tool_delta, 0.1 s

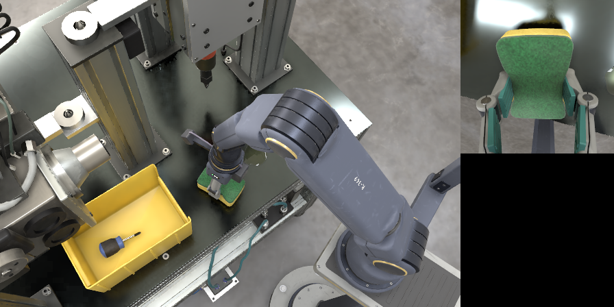R 7 966 319, -4 100 -6, 54 7 84, 50. Camera 1008, 2 93 37, 100 -3 0

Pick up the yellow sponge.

R498508486500499484499
